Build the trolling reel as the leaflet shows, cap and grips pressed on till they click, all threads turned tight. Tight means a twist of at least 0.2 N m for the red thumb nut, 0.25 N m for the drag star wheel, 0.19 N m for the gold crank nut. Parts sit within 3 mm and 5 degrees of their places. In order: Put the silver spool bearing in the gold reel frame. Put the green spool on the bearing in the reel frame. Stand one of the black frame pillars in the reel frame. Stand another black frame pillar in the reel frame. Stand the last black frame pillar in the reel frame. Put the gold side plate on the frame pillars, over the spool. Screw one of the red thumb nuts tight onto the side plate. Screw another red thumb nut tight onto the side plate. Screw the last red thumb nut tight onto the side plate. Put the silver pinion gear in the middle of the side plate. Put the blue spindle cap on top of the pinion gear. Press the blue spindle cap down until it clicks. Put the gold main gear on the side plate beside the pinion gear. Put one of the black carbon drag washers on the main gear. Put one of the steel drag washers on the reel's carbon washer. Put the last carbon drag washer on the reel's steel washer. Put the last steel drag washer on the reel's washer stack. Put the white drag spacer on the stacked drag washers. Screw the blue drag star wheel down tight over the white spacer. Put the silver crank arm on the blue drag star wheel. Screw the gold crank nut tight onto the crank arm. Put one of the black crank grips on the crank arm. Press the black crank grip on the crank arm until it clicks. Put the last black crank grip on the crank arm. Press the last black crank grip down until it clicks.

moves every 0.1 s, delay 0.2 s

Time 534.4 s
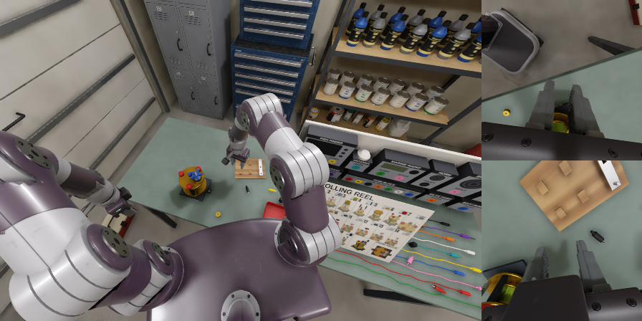C557 R502696369499600499591500459040e515579333 L399670304500600500434500575022e423551279

R555525521501478499500
R543525516501482499500
R529523511501488499500
R515513505501494499500
R505504501500498499497
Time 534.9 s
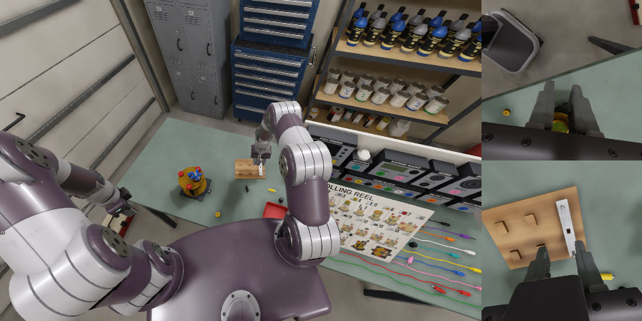C557 R528710378499600499600501495036e532591342 L399670304500600500434500575022e423551278

hold
hold
hold
hold
hold
hold
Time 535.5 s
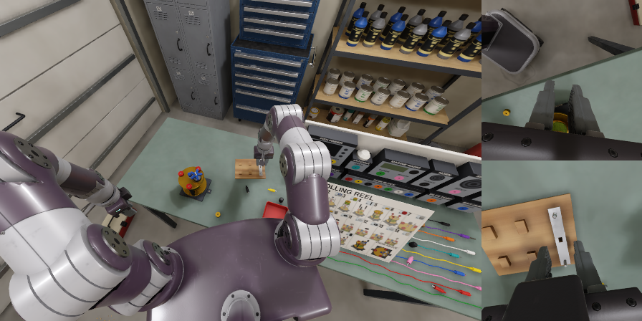C557 R531712379500600499600500498033e534595344 L399670304500600500434500575022e423551279

R499499500
hold
hold
hold
R501508499501500500500 Le504503496
R500516499
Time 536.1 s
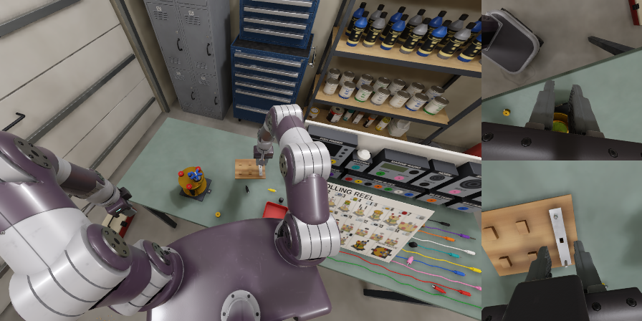C557 R530712380500600499600500498033e534595344 L399670304500600500434500575022e423551279

R500518499
R500515500
R501515499
R501512499
R500507499
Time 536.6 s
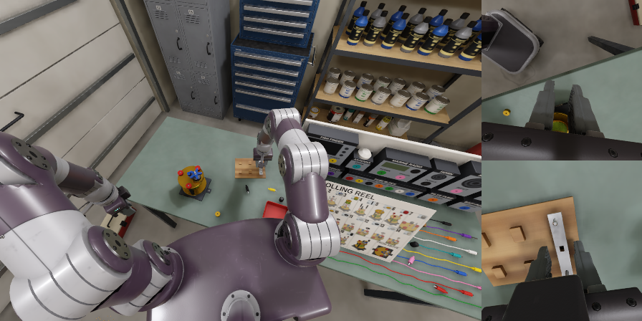C557 R530717380500600500600500498033e534600344 L399668304500600500434500575022e424550278

hold
hold
hold
R501499499500500500467
hold
hold
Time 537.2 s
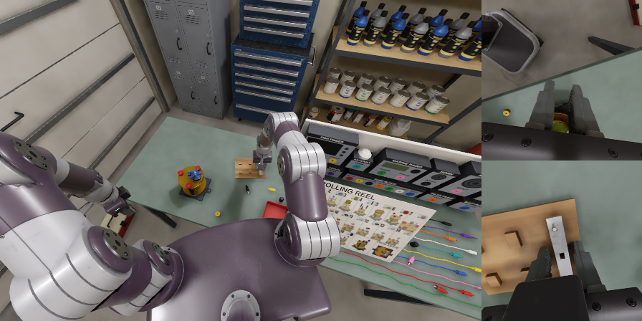C557 R530721380500600500600500498033e534603345 L399668304500600500434500575022e424550278

hold
R499493499
R497481498500501501500
R488470494500502501500
R473464488500503500500
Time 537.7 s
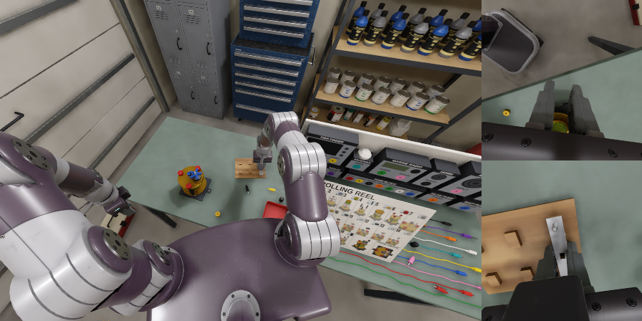C557 R530720380500600500600500498017e534602345 L399668304500600500434500575022e424550277

R461464483500504500500
R453468481500505501500
R451471479499505501500
R451471479499505501500
R451471480499506501500
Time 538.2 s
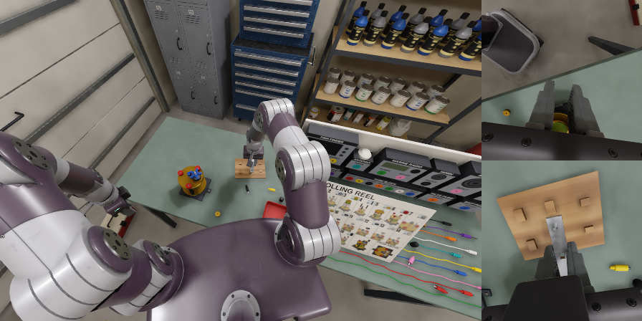C557 R515703374500600501600500491017e524586339 L399668304500600500434500575022e424550278

R450471480499506501500
R450470479499505501500
R451471478499505500500
R451471479500506500500
R450471480500506501500
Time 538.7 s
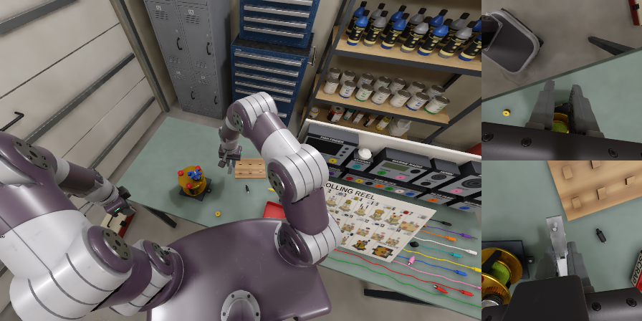C557 R489688364500600501598500481017e509574328 L399668304500600500434500575022e424550278

R450473479499505501500
R450476479499505501500
R455484481500505501500
R465495485500504501500
R478502490
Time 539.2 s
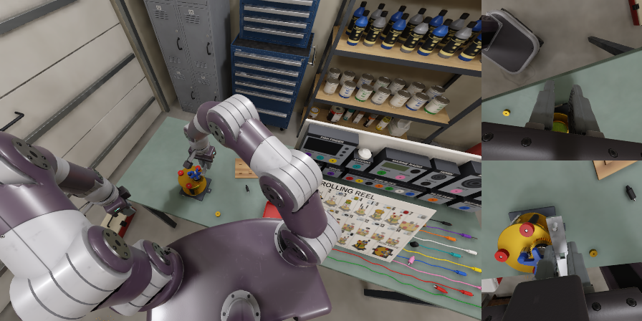C557 R462674354501600500596500471017e497569317 L399668304500600500434500575022e424550278

R491502495500501501500
R499500498
hold
hold
hold
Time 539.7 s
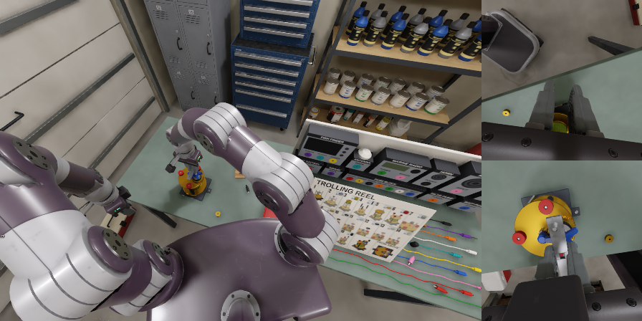C557 R451673350500600501595500467017e492571314 L399668304500600500434500575022e425550278

R501504500
R502509500499500500500
R502513500
R502514500
R502510499
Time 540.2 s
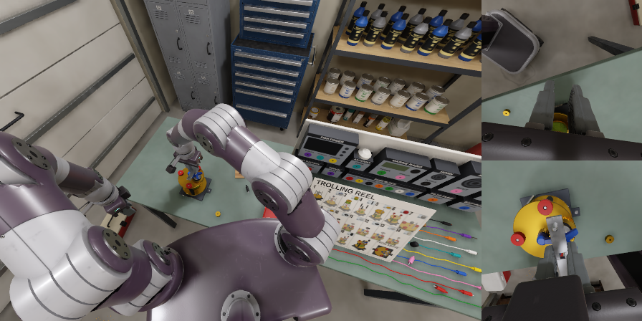C557 R451675350500600500595500468017e491573315 L399668304500600500434500575022e424550278

hold
hold
hold
hold
hold
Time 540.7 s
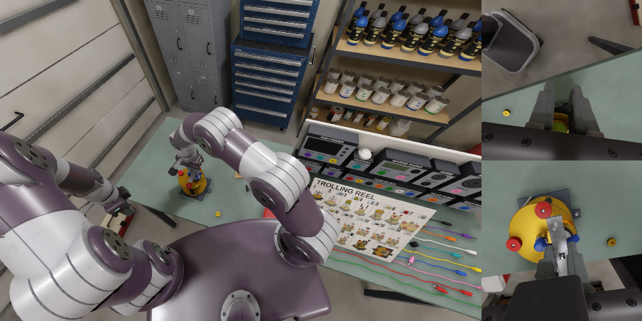C557 R452680350500600500595500467017e490575316 L399668304500600500434500575022e424550278

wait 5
R502502499
R502505499
hold
R501503500500499500500
hold
hold
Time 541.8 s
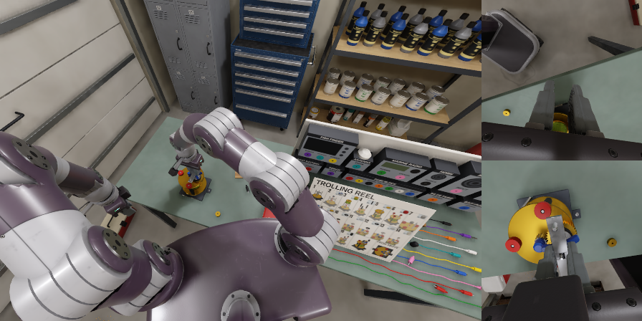C557 R451680350500600500595500467017e490576316 L399668304500600500434500575022e424550278

R501501500
R501500500
R502500500
hold
hold
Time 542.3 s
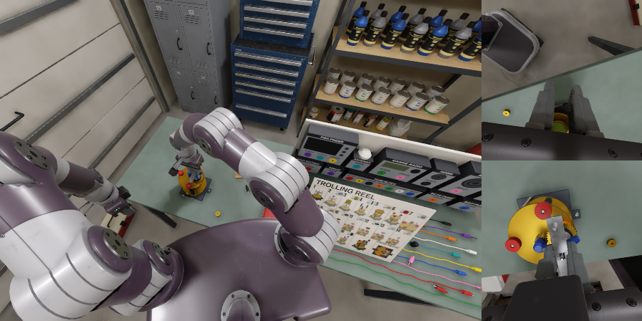C557 R452681350500600499595500468017e490576316 L399668304500600500434500575022e424550278

R501498500
hold
R502499500
R502499500
R501499500
hold
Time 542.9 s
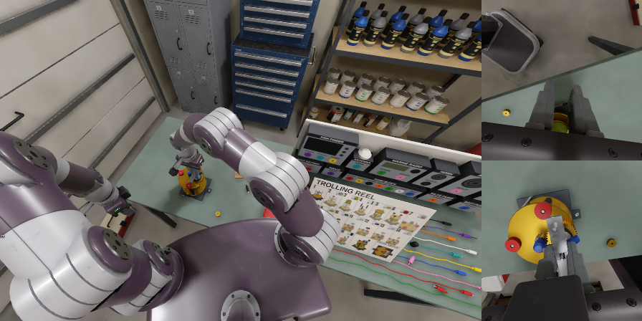C557 R452681350500600499595500468017e490576316 L399668304500600500434500575022e424550278

R502499499
R501499499
R500499499
R501499499
R503499498
R502499498
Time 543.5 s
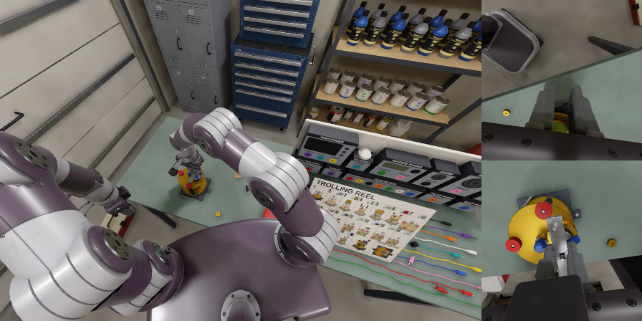C557 R451681350500600500595500468017e490576316 L399668304500600500434500575022e424550278

R500499498
R501499499
R502499499
hold
R502499500
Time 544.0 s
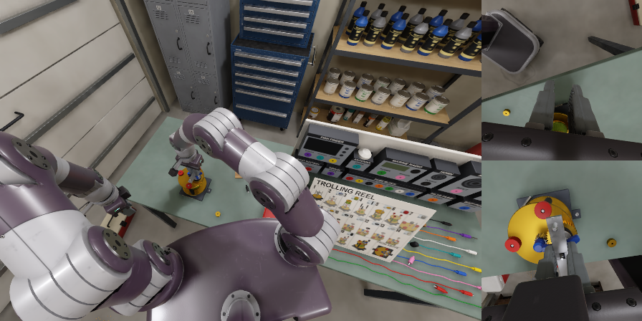C557 R452681350500600500595500468017e490576316 L399668304500600500434500575022e424550278

hold
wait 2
R501500499
R502502499
hold
hold
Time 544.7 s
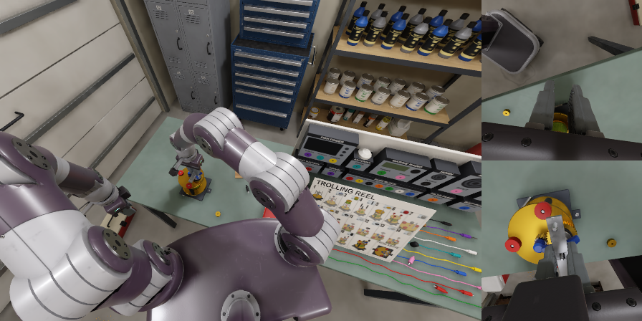C557 R452681350500600500595500468017e490576316 L399668304500600500434500575022e424550278

hold
R502500499
hold
R502500499
R502500499500500500510
R502500499500500500507
hold
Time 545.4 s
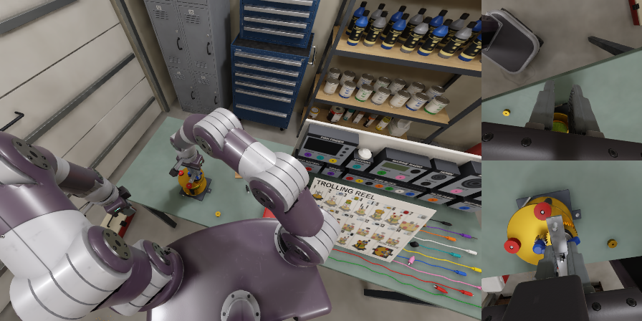C557 R452682350500600500595500468017e490576316 L399668304500600500434500575022e425550278

hold
R500496500
R501485499
R503473497501496500504
R510472486501480500500
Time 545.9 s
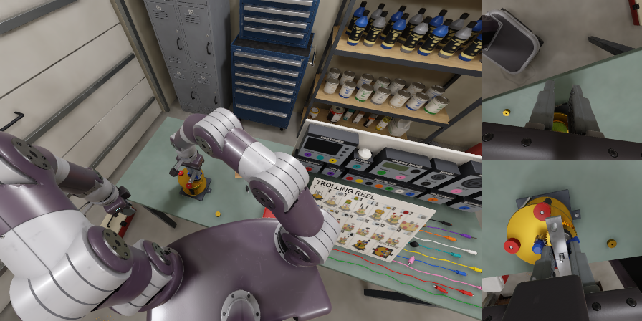C557 R452681350500600500595500468024e490576316 L399668304500600500434500575022e424550278

R517479475500462500505
R521495469500452499500
R522511468500449499503
R523528468500448499500
R522539468500448499500
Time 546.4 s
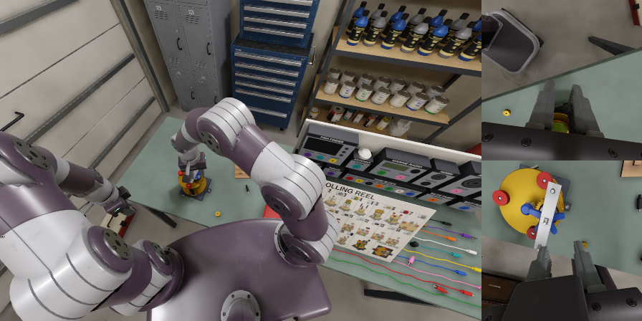C557 R458672340500600501597500525036e495564310 L399668304500600500434500575022e424550278

R521547469500450499500
R521551470500453500504
R521553470500454500500
R520551472500456500500
R515542479500467500500
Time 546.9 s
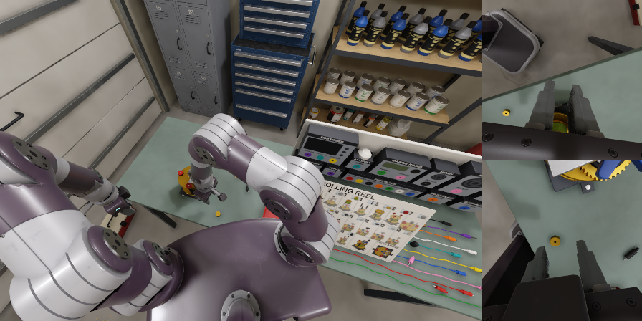C557 R469696323500600500538500593040e492572308 L399668304500600500434500575022e424550278

R510532487500479500500
R505517494500490501500
R502505497
hold
R501499499
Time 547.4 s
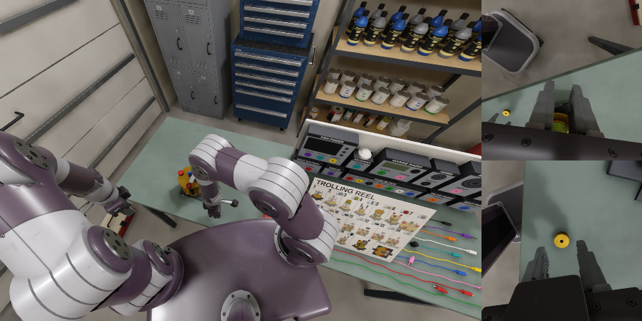C557 R475714315500600499494501600040e486588308 L399668304500600500434500575022e424550278

R501501500
R501511500
R501520499
R502522499
R501518499e499519500 Le500499500
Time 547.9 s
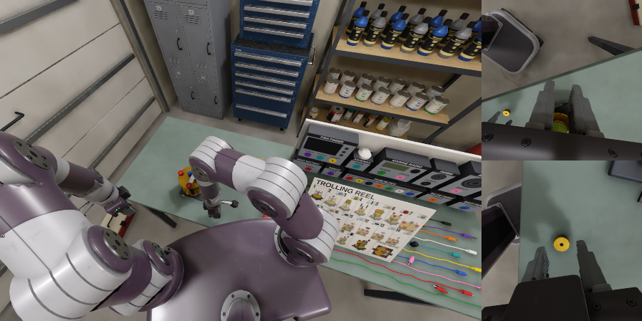C557 R474717315500600499495501600040e486590308 L399668304500600500434500575022e424550278

R501510500e500511500
Re500504500
hold
R501499499
R501499499501500500460
Re500501499
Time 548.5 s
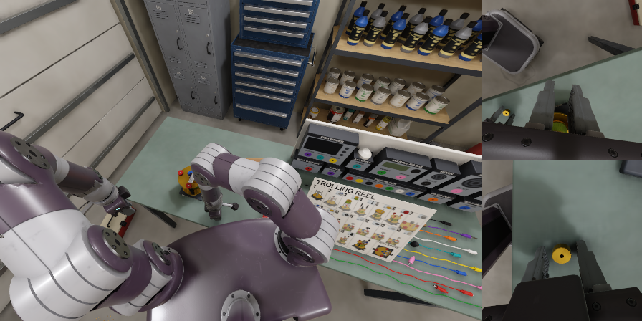C557 R474723315500600499495501600040e485597309 L399668304500600500434500575022e424550278

Re502501498 Le500499500
hold
R501497499
R501486500500498500500
R499472503500494500500
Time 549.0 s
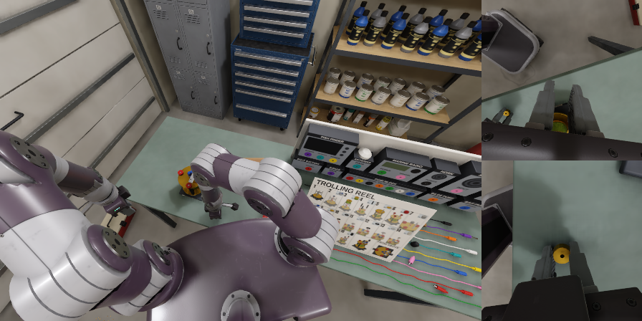C557 R474723315500600500495500600022e485597308 L399667304500600500434500575022e424550278

R494458510500481500500
R488448518500467499500
R485445523500458499500
R483445526501453499500
R482446527501451499500
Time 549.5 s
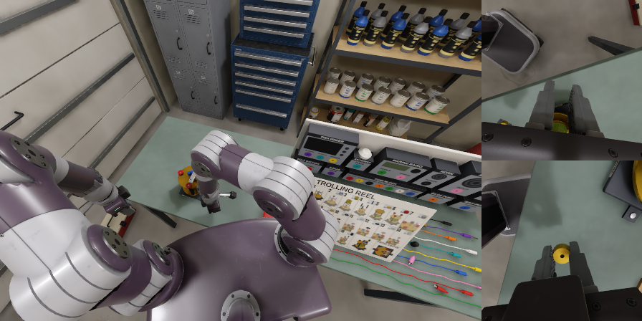C557 R471706320499600500468500595022e489582308 L399667304500600500434500575022e424550278

R482446528500450499500
R482450528500449500500
R481457529500449500500
R481472529501448500500
R481486528501449500500
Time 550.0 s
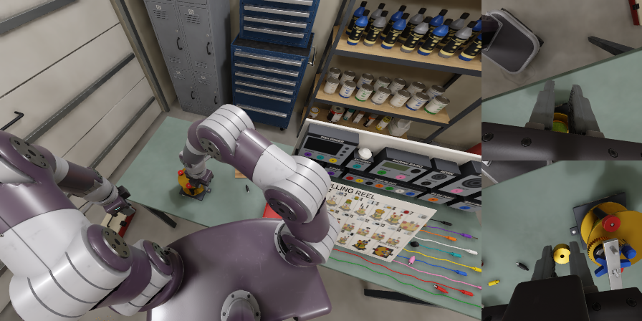C557 R462678334500600500406500533022e495566308 L399668304500600500434500575022e424550278

R483496526501454500500
R486501522501461500500
R493502512501477500500
hold
R502499499500499501500
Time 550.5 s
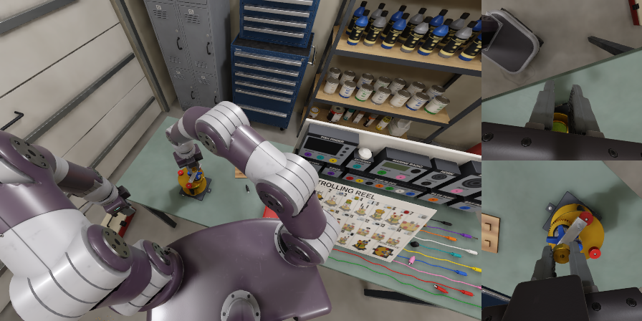C557 R452671349501600500414500449022e493570313 L399668304500600500434500575022e424550278

hold
R501499499
R501500499
R501504499
R502508498
